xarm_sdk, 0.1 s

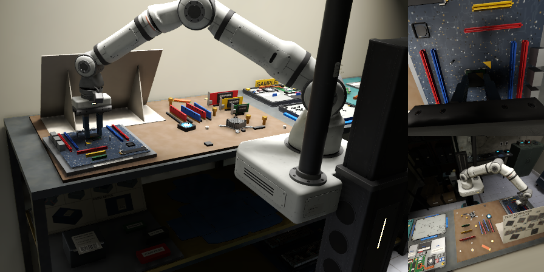R 520 503 903, 0 0 -100, -6 100 0, 29. Base. Camera -696 832 1430, 78 -48 -39, -50 -86 6
arm.set_servo_cartesian([519.7, 503.2, 903.2, -179.9, 0.2, -176.7])
arm.set_gripper_position(224)
base.move(0.0, 0.0, 0.0)

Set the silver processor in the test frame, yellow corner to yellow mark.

arm.set_servo_cartesian([519.9, 503.2, 899.6, -180.0, 0.2, -176.7])
arm.set_gripper_position(186)
